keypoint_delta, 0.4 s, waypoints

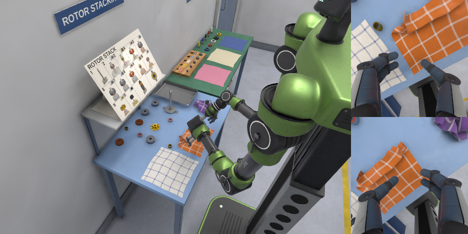R 221 1066 1051, -18 97 19, 89 8 44, 46, tips 0 -32 145, 12 31 147, -12 31 147. L 137 1067 885, -23 95 19, 89 13 44, 47, tips 0 33 145, 12 -31 146, -12 -31 147. Base. Camera 1153, 2 70 71, 100 -2 0

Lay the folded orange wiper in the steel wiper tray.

R485504509519506511522505468t500500500i500500500m500499500 L485503504519506469516505512t500499500i500501500 B500500500
